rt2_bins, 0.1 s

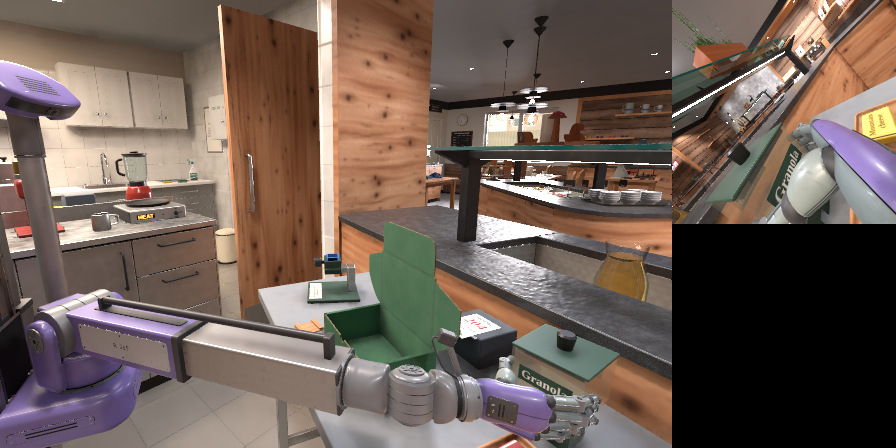R 832 -586 118, 96 26 -8, 26 -96 0, 93, tips 17 -13 120, 21 108 115, 4 106 123, -13 109 117, -29 101 98. Base. Camera 343 -913 482, 35 91 -21, 93 -36 -1

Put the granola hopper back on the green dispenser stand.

0 128 128 129 128 126 129 7 127 128 128 128 128 128 128 128 128 128 128 128 128 128 128 128 128 128
